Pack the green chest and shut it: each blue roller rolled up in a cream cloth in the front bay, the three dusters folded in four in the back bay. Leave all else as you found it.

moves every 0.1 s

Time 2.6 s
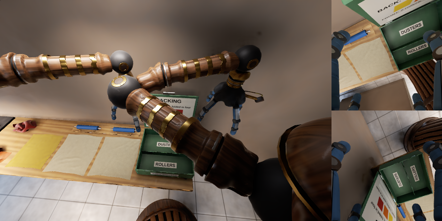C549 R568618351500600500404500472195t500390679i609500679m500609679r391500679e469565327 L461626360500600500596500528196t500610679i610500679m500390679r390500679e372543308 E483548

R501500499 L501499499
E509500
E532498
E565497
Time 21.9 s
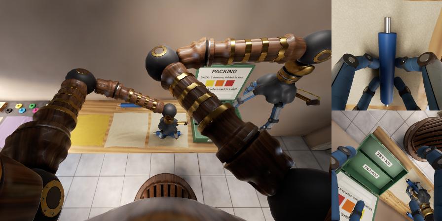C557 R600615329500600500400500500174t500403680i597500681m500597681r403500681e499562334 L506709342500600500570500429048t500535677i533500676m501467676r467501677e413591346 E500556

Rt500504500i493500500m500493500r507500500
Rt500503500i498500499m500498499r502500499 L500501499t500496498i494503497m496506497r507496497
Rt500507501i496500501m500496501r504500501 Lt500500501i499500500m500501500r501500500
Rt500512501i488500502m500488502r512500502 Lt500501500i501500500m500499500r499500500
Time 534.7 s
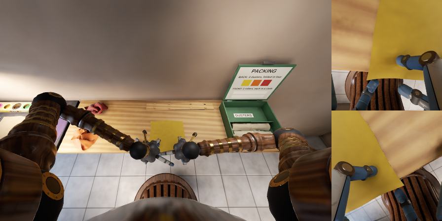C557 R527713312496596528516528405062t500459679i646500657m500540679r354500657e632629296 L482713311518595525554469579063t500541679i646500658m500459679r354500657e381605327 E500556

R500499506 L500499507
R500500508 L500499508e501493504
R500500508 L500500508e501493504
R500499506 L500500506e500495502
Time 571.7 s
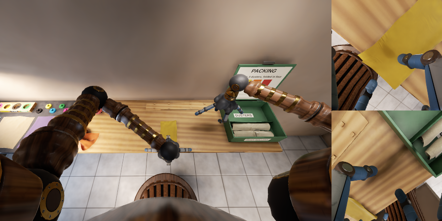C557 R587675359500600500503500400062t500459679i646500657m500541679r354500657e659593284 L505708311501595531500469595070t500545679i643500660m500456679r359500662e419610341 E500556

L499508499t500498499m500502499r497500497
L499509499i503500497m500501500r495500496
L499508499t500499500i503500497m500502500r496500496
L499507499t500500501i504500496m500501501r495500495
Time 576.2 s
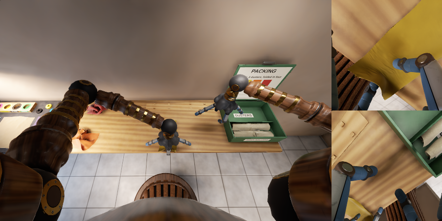C557 R587676359500600500503500400062t500459679i646500657m500541679r354500657e659593284 L505710320500600502501498600043t500532677i641500662m500470677r356500659e410603342 E500556

L499499498t500504502i505500495m500495503r497500498
Lt500497500i503500497m500504499r501500501
L499499498t500503502i506500494m500496503r497500498
L499499497t500497501m500502501
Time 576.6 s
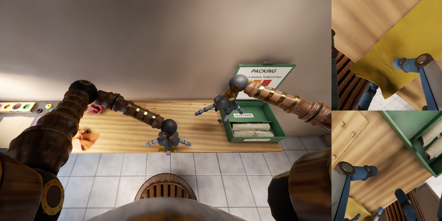C557 R587676359500600500503500400062t500459679i646500657m500541679r354500657e659593284 L505710320500600502501498600043t500532678i640500663m500470678r358500661e410603342 E500556

L499500497t500498501m500501502
L499500497t500496501m500504501
Lt500495500m500505500
L499499497t500495500m500506500
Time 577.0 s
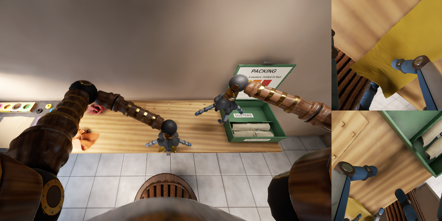C557 R587676359500600500503500400062t500459679i646500657m500541679r354500657e659593284 L505710319500600502501498600034t500527679i640500663m500473679r355500659e410603342 E500556

L499499497t500495500
L499500497t500496498i505500495m500506497r500500499
L499500497t500498500i506500495m500503500r499500499
L499500497t500496500m500505500r498500498
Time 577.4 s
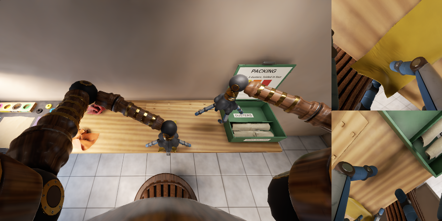C557 R587676359500600500503500400062t500459679i646500657m500541679r354500657e659593284 L505710318500600502501498600025t500523678i642500661m500479678r358500661e411603342 E500556

L500499497m500503501
L500499497t500496500m500505500
Lt500495500m500505500
L499500498
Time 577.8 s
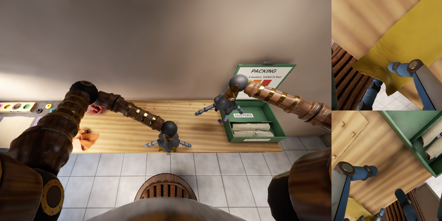C557 R587676359500600500503500400062t500459679i646500657m500541679r354500657e659593284 L505710317500600502501498600014t500517679i646500658m500484679r357500660e411604342 E500556

Lt500496498i499500500m500507496r498500498
L499500498t500490495i496500503m500516491r501500501
L499499498t500497501i501500499m500502501r497500497
Lt500497499i499500501m500505498r498500498
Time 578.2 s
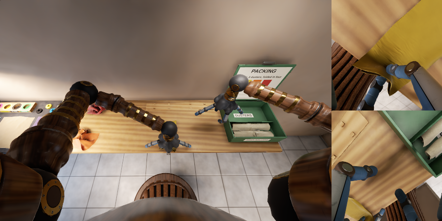C557 R587676359500600500503500400062t500459679i646500657m500541679r354500657e659593284 L505710317500600502501498600002t500512678i645500659m500490677r358500661e411604342 E500556

Lt500490494i494500505m500515491r501500501
Lt500484490m500523485r506500504
Li492500506r508500506
Lt500484490i492500506m500523484r508500506
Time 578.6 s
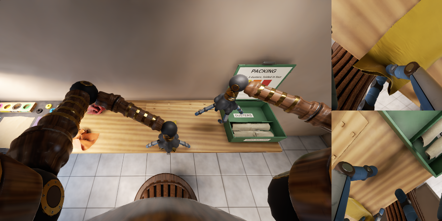C557 R587676359500600500503500400062t500459679i646500657m500541679r354500657e659593284 L505710317500600502501498600000t500511677i637500665m500492676r365500666e411604342 E500556

Lt500483489i492500506m500524483r508500505
Li492500505r508500505
Li492500505r507500504
Li492500505r508500505
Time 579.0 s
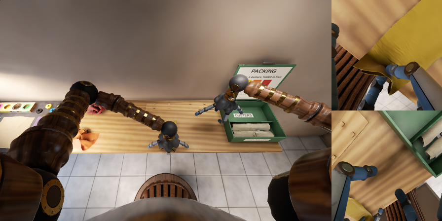C557 R587676359500600500503500400062t500459679i646500657m500541679r354500657e659593284 L505710317500600502501498600000t500511677i627500672m500492676r373500672e411604342 E500556

Li491500505r508500504
hold
Li496500502
Li497500501r504500501
Li497500501r504500502
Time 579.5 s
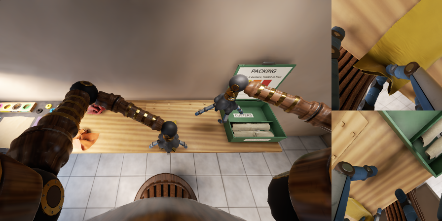C557 R587676359500600500503500400062t500459679i646500657m500541679r354500657e659593284 L505710317500600502501498600000t500511677i618500676m500492676r383500676e411604342 E500556

hold
Li498500501
hold
L499496500499500500500
L499492501498500500500
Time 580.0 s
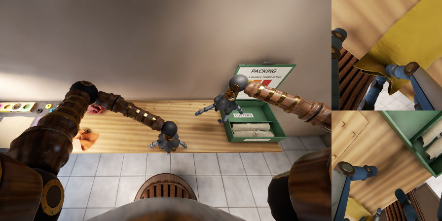C557 R587676359500600500503500400062t500459679i646500657m500541679r354500657e659593284 L505709317500600501501499600000t500511677i616500677m500492676r385500677e411603342 E500556

L499489502498500500500
L499488503498500499500e497489504
L499487505497500500500e497488504
L499487506497500500500e497490503
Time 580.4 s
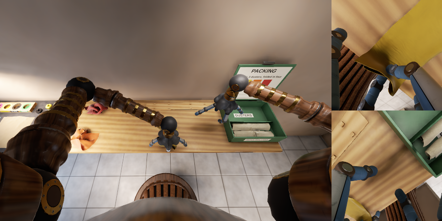C557 R587675359500600500503500400062t500459679i646500657m500541679r354500657e659593284 L505704319500600498501502600000t500511677i616500677m500492676r385500677e409599343 E500556

L499487507497500500500
L499487508496500500500
L499487511495500500500
L499488513495500500500
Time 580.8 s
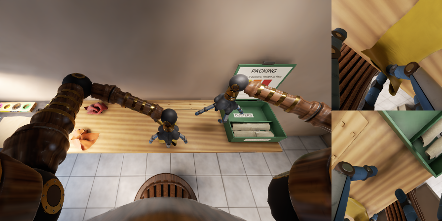C557 R587675359500600500503500400062t500459679i646500657m500541679r354500657e659593284 L505699323500600492501508600000t500511677i616500677m500492676r385500677e408595344 E500556

L499490514496500500500
L500492515496500500500
L499495517495500500500
L499496519494500499500
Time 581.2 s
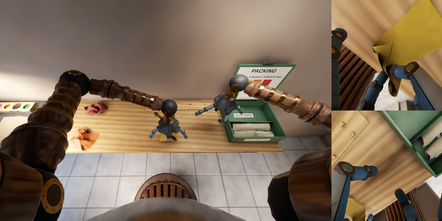C557 R587675359500600500503500400062t500459679i646500657m500541679r354500657e659593284 L505695330500599485501515599000t500511677i616500677m500492676r385500677e407592344 E500556

L499497520494500499500
L499498521494500500500
L500499518494500500500
L500499514495500500500
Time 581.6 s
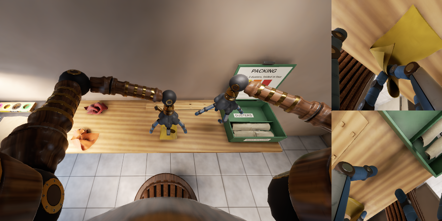C557 R587675358500600500503500400062t500459679i646500657m500541679r354500657e659593284 L505694338500597475501525597000t500511677i616500677m500492676r385500677e407592345 E500556

L499499507497500500500
L499499502
hold
hold
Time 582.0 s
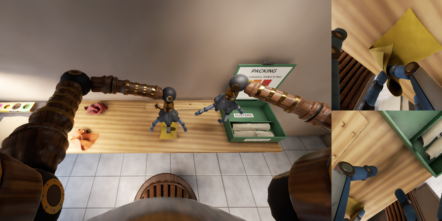C557 R587675358500600500503500400062t500459679i646500657m500541679r354500657e659593284 L505694340500596473501527596000t500511677i616500677m500492676r385500677e408592345 E500556

hold
hold
hold
hold
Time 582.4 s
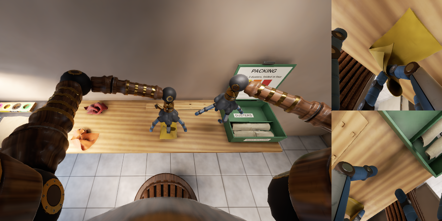C557 R587675358500600500503500400062t500459679i646500657m500541679r354500657e659593284 L505694340500596473501527596000t500511677i616500677m500492676r385500677e408592345 E500556

L499501505497500500500
L499504512494500500500
L500506518493500500500
L500507520493500500500
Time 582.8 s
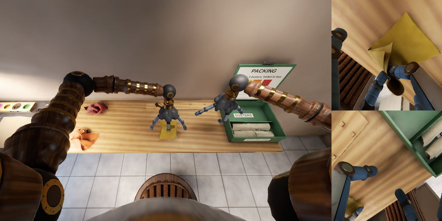C557 R587675359500600500503500400062t500459679i646500657m500541679r354500657e659593284 L506696345500594466501534594000t500511677i616500677m500492676r385500677e410594345 E500556

L499507519494500500500
L499507517494500500500
L500508514495500500500
L500508513497500500500
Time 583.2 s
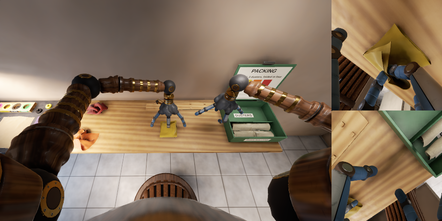C557 R587675358500600500503500400062t500459679i646500657m500541679r354500657e659593284 L506699353500590457501543590000t500511677i616500677m500492676r385500677e416598345 E500556

L499508511498500500500
L499508510498500500500
L500508509498500500500
L500508508498500500500
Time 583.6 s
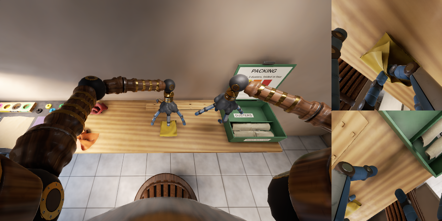C557 R587675358500600500503500400062t500459679i646500657m500541679r354500657e659593284 L506703357500588453501547588000t500511677i616500677m500492677r385500677e421600345 E500556

L499507505498500500500
L499505503498500499500
L499502501
L499500500500500500500
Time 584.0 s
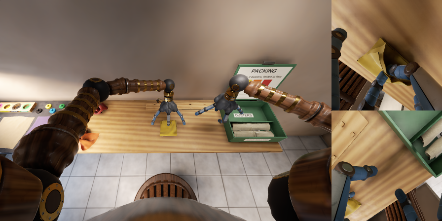C557 R587675358500600500503500400062t500459679i646500657m500541679r354500657e659593283 L506706359500587450501550587000t500511677i616500677m500492677r385500677e423603344 E500556

hold
L499499499
L499499499501500500500t500486491i499500500m500521486
L499499500504500500500t500490494m500515491
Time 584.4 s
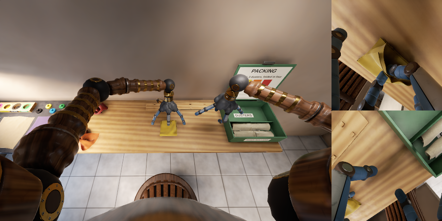C557 R587675358500600500503500400062t500459679i646500657m500541679r354500657e659593284 L506706360500587450501550587000t500511677i615500677m500492677r385500677e424602345 E500556

L499500500507500500500t500492496m500512493
L499500500509500500500t500495497i508500496m500508495r492500496
L499500501510500500500t500501500i521500489m500499500r483500491
L499499503510500500500t500505501i520500488m500492502r472500482
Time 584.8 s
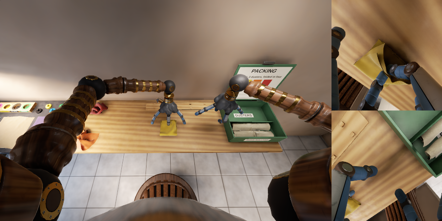C557 R587675358500600500503500400062t500459679i646500657m500541679r354500657e659593284 L506706361500592462501538592000t500511677i623500674m500491677r377500674e420599345 E500556

L499500503509500500500i519500487
L499501502508500499500t500507501i514500489m500490502
L499501502507500499500t500503501m500495501r494500495
L499500503506500500500t500505500i506500495m500495500
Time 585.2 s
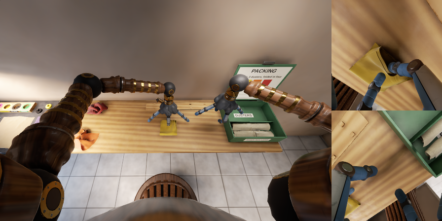C557 R587675358500600500503500400062t500459679i646500657m500541679r354500657e659593284 L506707363500596473501527596017t500518679i644500659m500482679r356500659e417597346 E500556

L499500503506500500500t500503500m500497500
L499501503506500500500t500505500m500495500
L499501503507500500500t500502500m500497500
L499501504507500500500t500504500m500495500
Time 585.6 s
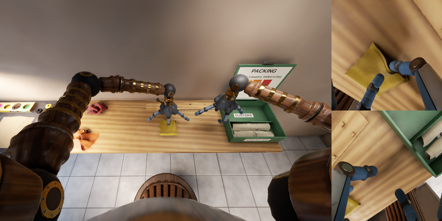C557 R587675358500600500503500400062t500459679i646500657m500541679r354500657e659593284 L506708365500598482501518598026t500523679i646500657m500478679r354500658e416595346 E500556

L499500504506500500500m500497500
L499499506506500500500t500504500m500496500
L499499508506500500500
L500499510505500499500t500503500m500496500
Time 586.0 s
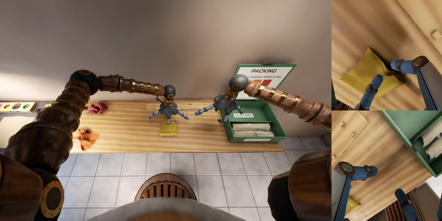C557 R587675358500600500503500400062t500459679i646500657m500541679r354500657e659593284 L506708368500600491501509600033t500527679i646500657m500474678r354500658e415593346 E500556

L500499511505500499500t500503500
L499499512505500500500t500503500m500497500
L499499511505500500500t500503500m500497500
L499498510506500500500m500497500
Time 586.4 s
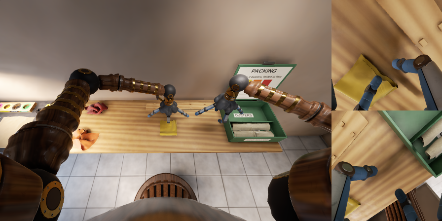C557 R587675358500600500503500400062t500459679i646500657m500541679r354500657e659593284 L506708374500600498501502600040t500530679i646500657m500470678r354500658e416592347 E500556

L499498508506500500500t500503500m500497500
L499496507t500503500m500497500
L498494507t500503500m500497500
L498491507t500503500m500497500
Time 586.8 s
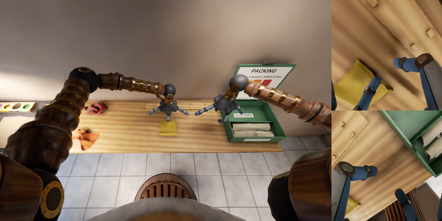C557 R587675358500600500503500400062t500459679i646500657m500541679r354500657e659593284 L506706378500600504501496600047t500533679i646500657m500467678r354500658e416590347 E500556

L499489506t500503500m500496500
L500489504
L500490502
hold
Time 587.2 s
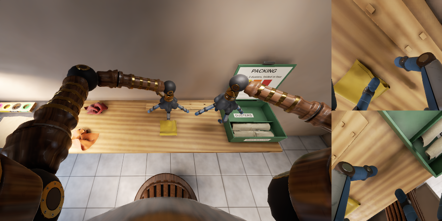C557 R587675358500600500503500400062t500459679i646500657m500541679r354500657e659593284 L506702380500600504501496600054t500536679i646500657m500463678r354500658e416588348 E500556

hold
hold
R496500499 L490496499
R493502498500501500500 L482493498
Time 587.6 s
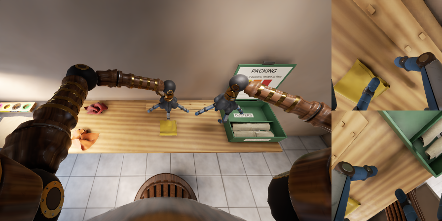C557 R587675358500600500503500400062t500459679i646500657m500541679r354500657e659593284 L505701380500600504501496600054t500536679i646500657m500463678r354500658e414587348 E500556

R489503497 L475491497499501500500
R487503497 L471491496
R486504497 L466490496
R484505497500501500500 L464488495499501500500
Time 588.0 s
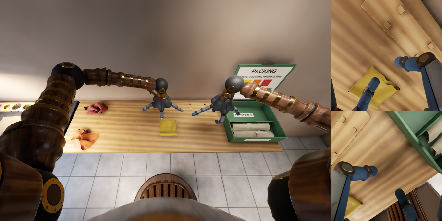C557 R582677358500600500502500400062t500459679i646500657m500541679r354500657e657595286 L493698379500600503502497600054t500536679i646500657m500463678r354500658e403583345 E500556

R482505496 L462487494
R482505496 L461488494
R481506497501501500500 L460488493499500500500
R480506497e489512511 L460487492498501500500
